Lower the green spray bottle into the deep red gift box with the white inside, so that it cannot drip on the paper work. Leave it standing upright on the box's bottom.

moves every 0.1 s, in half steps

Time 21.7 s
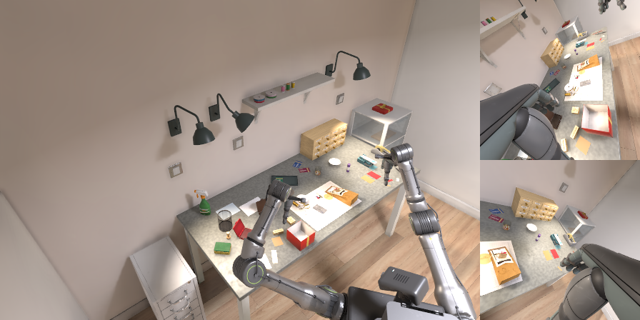C536 R672763563500600500529500596114t518487647i525624648m505625649r485625645l467623622e688772486 L537763505500600500471500404114t518513647i525376648m505376649r485375645l467377622e491760425

R502498496 L500498497
L499496498
L489494506503502500500
L477490519504506499500
L455488534507508499500
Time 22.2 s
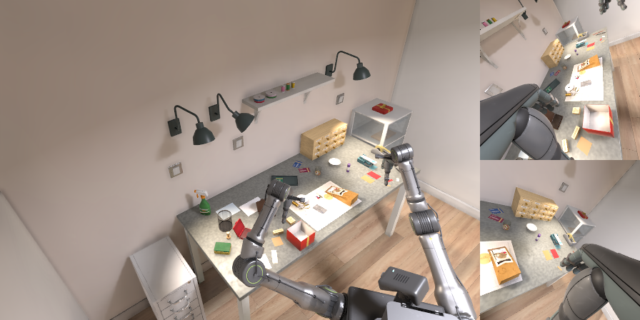C536 R672763562500600500529500596114t518487647i525624648m505625649r485625645l467623622e689772486 L536763506500600501470501404114t518513647i525376648m505376649r485375645l467377622e490761426

L433486551510512500500
L413488565513514500500
L397494576514514499500
L385504583514514499500
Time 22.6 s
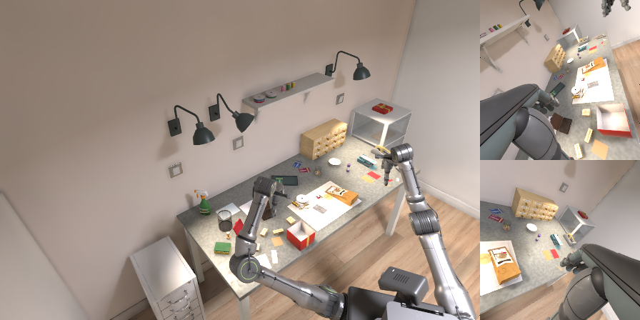C536 R672763562500600500529500596114t518487647i525624648m505625649r485625645l467623622e688772486 L523761516502600507463507407114t518513647i525376648m505376649r485375645l467377622e486766434

L379516585513514500500
L380528584511512501500
L391538578508510501500
L405542567506508501500
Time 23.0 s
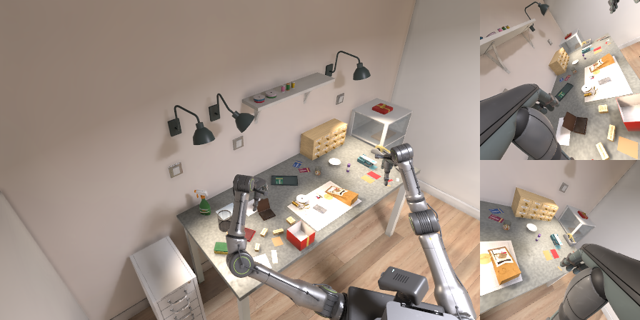C536 R672763562500600500529500596114t518487647i525624648m505625649r485625645l467623622e689772486 L504765530504599513457513411114t518513647i525376648m505376649r485375645l467377622e481776446

L425540553504508502500
L446530536
L469518520
L485506507
